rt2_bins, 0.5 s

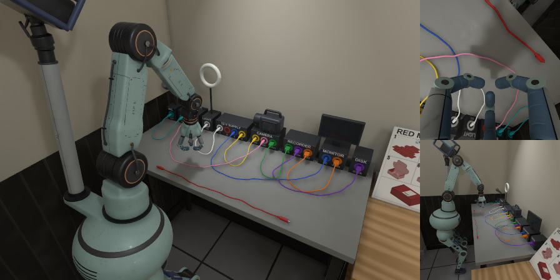R 347 14 96, 7 12 -99, -10 99 11, 21, tips 0 -19 133, 16 9 133, -16 9 133. Base. Camera -443 -614 786, 70 46 -54, 53 -85 -4

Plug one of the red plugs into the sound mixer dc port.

0 78 184 119 133 131 185 217 128 128 128 128 128 128 128 128 128 128 128 128
